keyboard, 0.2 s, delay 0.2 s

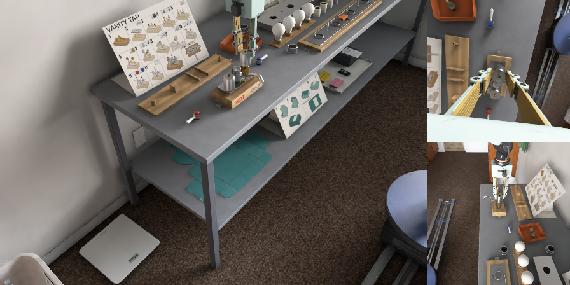R 81 868 1431, 1 100 0, 75 -1 -66, 45. Base. Camera 1842, -3 69 72, 100 5 0

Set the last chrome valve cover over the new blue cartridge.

> x6
